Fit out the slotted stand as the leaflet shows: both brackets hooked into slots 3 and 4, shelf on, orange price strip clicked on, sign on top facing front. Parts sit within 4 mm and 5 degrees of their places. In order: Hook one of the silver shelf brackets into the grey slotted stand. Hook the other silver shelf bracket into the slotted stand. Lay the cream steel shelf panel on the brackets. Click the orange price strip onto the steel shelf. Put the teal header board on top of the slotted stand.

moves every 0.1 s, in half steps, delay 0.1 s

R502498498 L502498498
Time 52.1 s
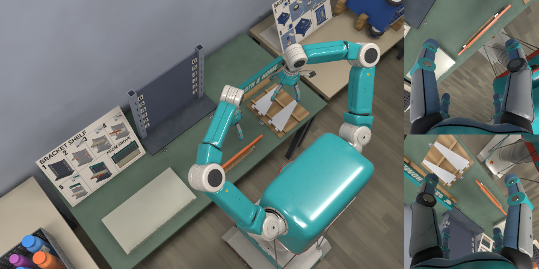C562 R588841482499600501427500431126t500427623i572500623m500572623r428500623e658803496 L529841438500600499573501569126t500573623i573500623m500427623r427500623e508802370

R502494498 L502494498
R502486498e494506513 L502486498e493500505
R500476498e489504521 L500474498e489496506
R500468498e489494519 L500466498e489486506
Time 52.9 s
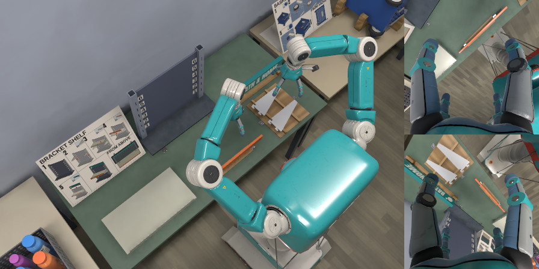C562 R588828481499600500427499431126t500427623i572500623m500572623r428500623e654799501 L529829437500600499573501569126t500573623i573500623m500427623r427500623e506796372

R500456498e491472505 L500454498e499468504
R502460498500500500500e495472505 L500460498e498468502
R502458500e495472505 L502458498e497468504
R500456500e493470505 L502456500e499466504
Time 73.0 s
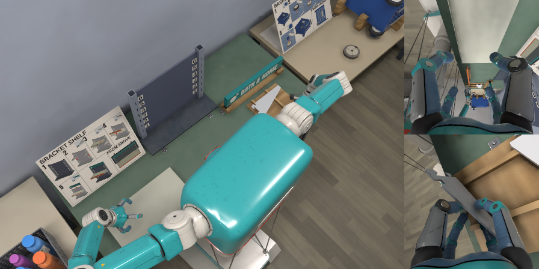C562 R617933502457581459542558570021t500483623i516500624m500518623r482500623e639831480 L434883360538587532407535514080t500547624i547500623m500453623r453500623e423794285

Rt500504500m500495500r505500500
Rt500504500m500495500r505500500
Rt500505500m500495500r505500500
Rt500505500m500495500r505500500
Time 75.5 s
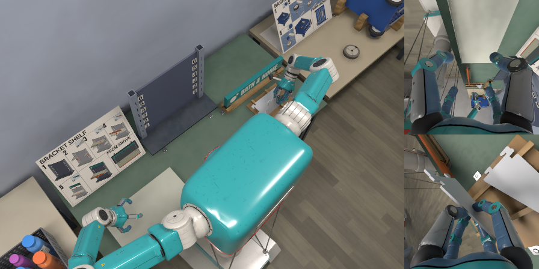C562 R595916515468577444571558539000t500497621i511500621m500504621r494500623e626826492 L434883360538587532407535514080t500547624i547500623m500453623r453500623e423794285

R409450488501530480500
R406448482505532482500
R406450480507534483500
R406450480505534482500
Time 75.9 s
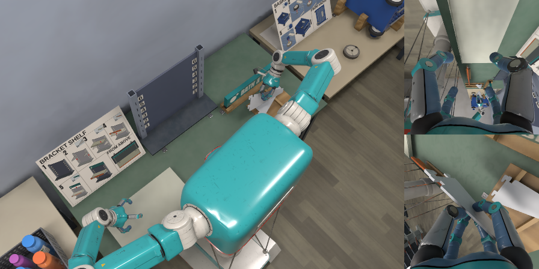C562 R572905513468583454588544519000t500497621i511500621m500504621r494500623e626813495 L434883360538587532407535514080t500547624i547500623m500453623r453500623e423794285

R406450482505532482500
R410454483507534483500
R415458485509536483500
R425466491511540483500e476478515
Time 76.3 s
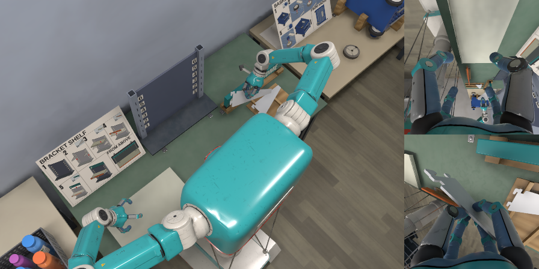C562 R553896510469589466595532498000t500497621i511500621m500504621r494500623e622807498 L434883360538587532407535514080t500547624i547500623m500453623r453500623e423794285

R434476494514544486500
R443484500518546489500
R449490503520548489500
R451492503522550489500
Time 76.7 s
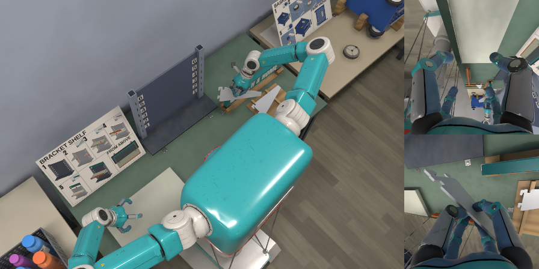C562 R541893510470594484593525473000t500497621i511500621m500504621r494500623e618805500 L434883360538587532407535514080t500547624i547500623m500453623r453500623e423794285

R451492503522550489500
R451492505522550489500
R450494507522550489500
R450492509520546489500
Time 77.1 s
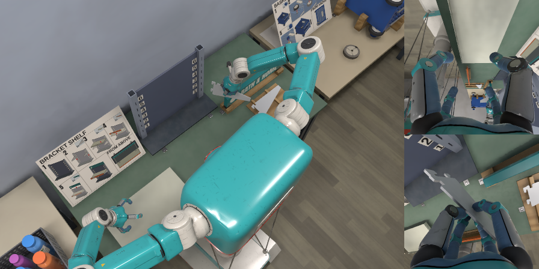C562 R529892512479597513578525442000t500497621i511500621m500504621r494500623e607810504 L434883360538587532407535514080t500547624i547500623m500453623r453500623e423794285

R450492511518542490500
R457494516515532492500
R465494517511522496500
R478496515
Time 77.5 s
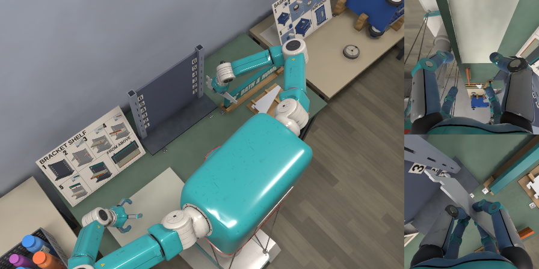C562 R520891515489596527563527427000t500497621i511500621m500504621r494500623e594816507 L434883360538587532407535514080t500547624i547500623m500453623r453500623e423794285

R486496512502504500500
R495496507
hold
hold
